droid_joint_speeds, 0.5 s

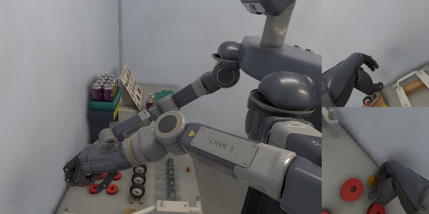R joints 15 50 -75 38 44 -31 15, 649 -107 827, 0 0 -100, 96 29 0, 12, tips 17 28 106, 18 66 108, 6 43 74, -10 40 66, -22 39 60. L joints 81 99 -93 126 41 -48 70, 493 270 1192, 37 0 -93, -93 0 -37, 41, tips 15 -19 124, 24 -75 126, 7 -75 126, -10 -40 66, -21 -39 60. Torso joints 716. Base. Camera 350 659 1568, -2 -91 -42, -100 -1 6

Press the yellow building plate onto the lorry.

[-0.03, -0.01, 0.01, -0.06, 0.03, 0.04, -0.03, 0.91, 0.000, 0.009, 0.000, 0.001, -0.005, 0.000, 0.000, 0.000, 0.000, 0.000, 0.000, 0.000, 0.000, 0.000, 0.000, 0.00, 0.00, 0.00, 0.00, 0.00, 0.00, 0.00, 0.56, 0.000, 0.000, 0.000, 0.000, 0.000, 0.000, 0.000, 0.000, 0.000, 0.000, 0.000, 0.000, 0.000, 0.000, 0.000, 0.000, 0.000, 0.000, 0.000]
